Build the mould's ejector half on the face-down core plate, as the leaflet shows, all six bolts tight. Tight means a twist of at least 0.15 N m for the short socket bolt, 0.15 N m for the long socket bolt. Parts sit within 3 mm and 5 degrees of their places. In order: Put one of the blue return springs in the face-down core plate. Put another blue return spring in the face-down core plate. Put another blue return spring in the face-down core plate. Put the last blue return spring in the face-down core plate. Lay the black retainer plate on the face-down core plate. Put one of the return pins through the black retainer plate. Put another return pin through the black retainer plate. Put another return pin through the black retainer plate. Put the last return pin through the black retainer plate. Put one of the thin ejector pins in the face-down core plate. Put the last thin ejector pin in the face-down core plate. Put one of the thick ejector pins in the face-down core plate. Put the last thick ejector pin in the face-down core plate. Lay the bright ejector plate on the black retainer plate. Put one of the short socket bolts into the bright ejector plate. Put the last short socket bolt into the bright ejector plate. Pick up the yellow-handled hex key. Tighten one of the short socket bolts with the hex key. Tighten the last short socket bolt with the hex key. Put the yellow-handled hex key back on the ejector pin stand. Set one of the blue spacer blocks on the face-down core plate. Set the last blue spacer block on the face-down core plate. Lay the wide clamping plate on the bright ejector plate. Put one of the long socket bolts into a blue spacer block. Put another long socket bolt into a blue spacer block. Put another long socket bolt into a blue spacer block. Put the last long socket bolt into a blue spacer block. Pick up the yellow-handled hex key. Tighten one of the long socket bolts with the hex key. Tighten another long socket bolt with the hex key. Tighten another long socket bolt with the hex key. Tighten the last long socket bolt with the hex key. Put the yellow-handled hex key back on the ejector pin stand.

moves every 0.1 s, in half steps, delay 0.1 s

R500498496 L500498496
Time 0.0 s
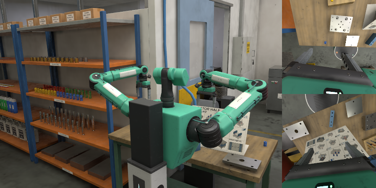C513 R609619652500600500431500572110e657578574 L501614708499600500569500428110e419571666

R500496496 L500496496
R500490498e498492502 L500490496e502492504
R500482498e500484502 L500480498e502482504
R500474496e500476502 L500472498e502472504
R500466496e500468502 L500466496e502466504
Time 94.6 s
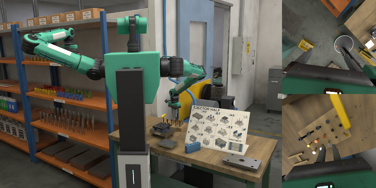C513 R571675769501600500434501575023e607568700 L369541697499600499599500489110e338504611

hold
R502502498
R502500498
hold
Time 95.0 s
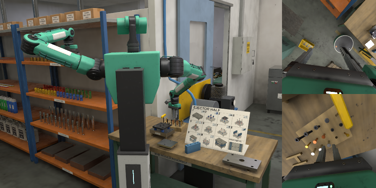C513 R572677769501600500434500575023e606569700 L369541697499600499599500489110e338504611

hold
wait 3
R502508496
R502518496
R500520498
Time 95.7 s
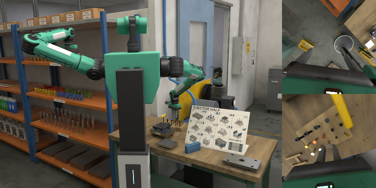C513 R572678769501600500434500575023e605570700 L369541697499600499599500489110e338504611

R502516500
R502508498
hold
hold
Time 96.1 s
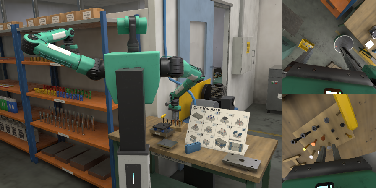C513 R571682769501600500434501575023e604572700 L369541697499600499599500489110e338504611

hold
R500498498500500500477
hold
hold
hold
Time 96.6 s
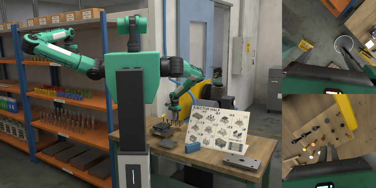C513 R571682769501600500434501575014e604572700 L369541697499600499599500489110e338504611

R502498498
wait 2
R502486498
R502472498
R502460498
R502454498
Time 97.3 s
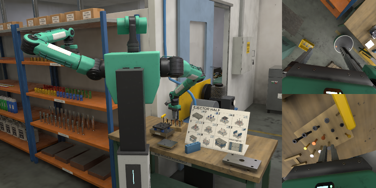C513 R571679769501600500434500575014e605571700 L369541697499600499599500489110e338504611

R500442496
R497434492e518456496
R485436476
R467444458
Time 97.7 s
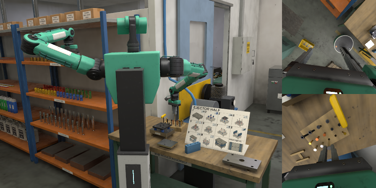C513 R571666768501600500434500575014e611560698 L369541697499600499599500489110e338503611

R453464439
R444478430
R437486423
R436486421
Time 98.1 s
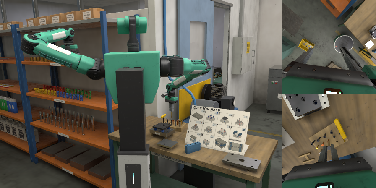C513 R561659757501600501434500575014e614556696 L369541697499600499599500489110e338504611

R439486425e496488504
R441486428e493490507
R446488434e493494507
R455492443e489496509
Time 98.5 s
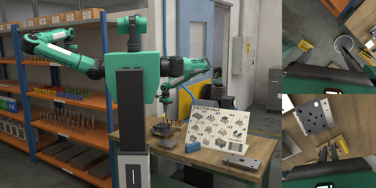C513 R547656741501600501434500575014e614553697 L369541697499600499599500489110e338504611

R464500454
R472506465
R483512478
R495514489
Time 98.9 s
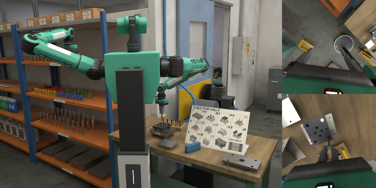C513 R539656731501600500434500575014e611553698 L369541697499600499599500489110e338504611

R499512494
R502506496
hold
hold
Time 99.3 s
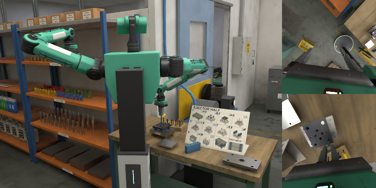C513 R538659730501600500434500575014e611555699 L369541697499600499599500489110e338504611

hold
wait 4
R502502498
R502506500498500500500
R500508500
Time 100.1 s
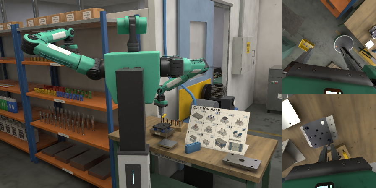C513 R538659730501600500434501575014e611555699 L369541697499600499599500489110e338504611

R500510498
R502510498
R502510498
R502510498
